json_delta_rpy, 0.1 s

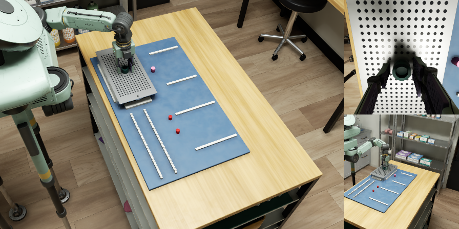R 551 149 81, 0 1 -100, 100 0 0, 42. Base. Camera 186 -983 1289, 30 54 -79, 91 -41 6

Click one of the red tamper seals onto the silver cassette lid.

{"arm": {"position": {"x": 1.3, "y": -1.8, "z": 8.0}}}
